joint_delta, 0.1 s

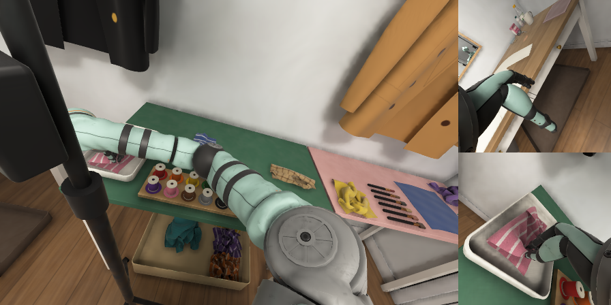R joints 73 43 -44 81 81 -137 151, 657 -263 36, -1 0 -100, 45 -89 -1, 0, tips 13 34 105, 19 44 106, 3 41 105. L joints 90 63 -55 95 87 -97 90, 666 221 168, 0 0 -100, -99 -16 0, 81, tips 13 10 103, 18 -89 104, 3 -89 105. Torso joints 112. Base. Head -55 30. Camera 213 -74 499, 31 -71 -63, -78 -57 26

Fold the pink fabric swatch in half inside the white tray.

R495501499504499502502500t502523490i497485493m501494496 B500500500
